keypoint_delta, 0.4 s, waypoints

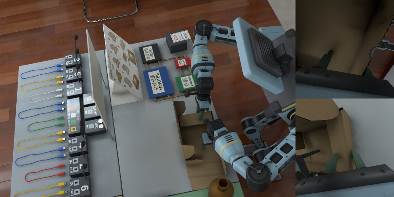R 124 1560 907, -14 94 -32, -17 29 94, 44. L 177 1613 744, -3 100 -1, 99 4 14, 72. Base. Camera 2407, -8 83 55, 99 10 0

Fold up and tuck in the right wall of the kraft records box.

R497505509504498498506499489 L497507500497500500506501501 B500500500
